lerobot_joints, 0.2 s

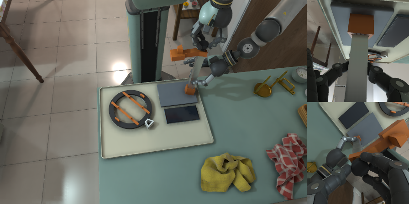R joints 139 3 -109 108 -59 41 -32, 400 57 325, 0 0 -100, -64 -77 0, 29, tips 0 -20 144, 23 13 145, 0 26 148, -23 15 145. L joints 88 57 -109 123 -33 15 -33, 401 60 122, -10 -73 -68, 99 -13 -1, 16, tips 0 18 144, 23 -87 142, 0 -16 146, -23 -78 145. Torso joints 735. Base. Camera 827 -274 806, -46 17 -87, 28 96 4
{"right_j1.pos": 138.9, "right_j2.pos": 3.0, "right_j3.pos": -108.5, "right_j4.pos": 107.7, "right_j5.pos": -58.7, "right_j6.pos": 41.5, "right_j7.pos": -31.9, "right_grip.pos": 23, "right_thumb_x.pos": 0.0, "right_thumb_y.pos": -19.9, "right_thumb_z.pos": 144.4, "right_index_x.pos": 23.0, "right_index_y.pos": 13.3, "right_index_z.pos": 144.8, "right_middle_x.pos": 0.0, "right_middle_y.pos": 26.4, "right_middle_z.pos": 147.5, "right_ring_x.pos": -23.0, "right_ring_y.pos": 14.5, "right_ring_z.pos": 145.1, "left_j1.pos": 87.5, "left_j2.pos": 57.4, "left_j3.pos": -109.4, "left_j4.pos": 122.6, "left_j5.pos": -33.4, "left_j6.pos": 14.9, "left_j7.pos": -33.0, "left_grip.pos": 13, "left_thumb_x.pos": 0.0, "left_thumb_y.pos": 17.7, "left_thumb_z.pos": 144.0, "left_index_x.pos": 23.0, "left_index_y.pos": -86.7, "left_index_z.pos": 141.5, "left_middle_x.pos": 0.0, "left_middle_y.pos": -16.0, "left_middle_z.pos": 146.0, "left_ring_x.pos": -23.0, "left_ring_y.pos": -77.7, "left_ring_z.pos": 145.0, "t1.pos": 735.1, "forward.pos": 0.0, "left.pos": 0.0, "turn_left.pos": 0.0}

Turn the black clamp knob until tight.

{"right_j1.pos": 135.9, "right_j2.pos": 3.4, "right_j3.pos": -105.5, "right_j4.pos": 106.7, "right_j5.pos": -63.6, "right_j6.pos": 40.1, "right_j7.pos": -6.7, "right_grip.pos": 11, "right_thumb_x.pos": 0.0, "right_thumb_y.pos": -18.5, "right_thumb_z.pos": 143.9, "right_index_x.pos": 23.0, "right_index_y.pos": 17.9, "right_index_z.pos": 145.5, "right_middle_x.pos": 0.0, "right_middle_y.pos": 16.8, "right_middle_z.pos": 145.5, "right_ring_x.pos": -23.0, "right_ring_y.pos": 17.4, "right_ring_z.pos": 146.1, "left_j1.pos": 87.6, "left_j2.pos": 57.5, "left_j3.pos": -109.3, "left_j4.pos": 122.6, "left_j5.pos": -33.4, "left_j6.pos": 15.0, "left_j7.pos": -33.0, "left_grip.pos": 1, "left_thumb_x.pos": 0.0, "left_thumb_y.pos": 6.3, "left_thumb_z.pos": 139.5, "left_index_x.pos": 23.0, "left_index_y.pos": -89.3, "left_index_z.pos": 140.0, "left_middle_x.pos": 0.0, "left_middle_y.pos": 2.2, "left_middle_z.pos": 138.1, "left_ring_x.pos": -23.0, "left_ring_y.pos": -78.1, "left_ring_z.pos": 144.8, "t1.pos": 735.0, "forward.pos": -0.1, "left.pos": 0.0, "turn_left.pos": 0.0}
